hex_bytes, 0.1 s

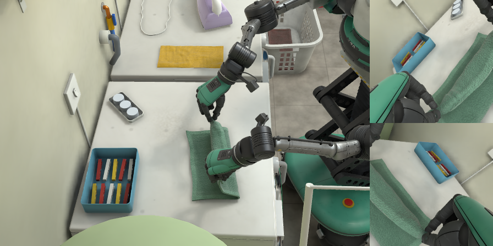R 10 1079 989, -1 100 0, -92 -1 -38, 0, tips 16 39 125, 16 54 126, 6 45 63, -10 43 56, -22 42 51. L 27 1080 768, -2 100 -1, 96 1 -29, 0, tips 16 -39 123, 17 -55 124, 7 -45 62, -10 -43 56, -22 -42 51. Camera 1166, -5 74 67, 100 7 0

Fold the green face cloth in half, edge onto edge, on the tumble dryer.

7DD85C842800800800FF08008008008008008008008008008008008008008008007DC7A5847800800800FF6800800800800800800800800800800800800800800800
